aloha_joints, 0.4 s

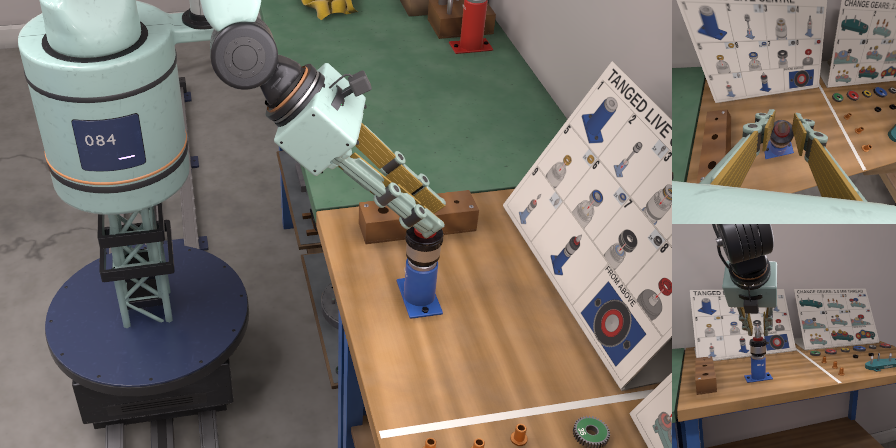R joints -23 36 126 114 37 23, 672 466 171, 24 69 -68, 95 -33 0, 36. Torso joints 159. Camera 1600 154 940, -76 15 -63, 19 98 0
[-0.393, 0.630, 2.195, 1.996, 0.642, 0.398, 0.21, 0.159]

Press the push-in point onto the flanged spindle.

[-0.383, 0.591, 2.210, 1.970, 0.642, 0.420, 0.43, 0.159]
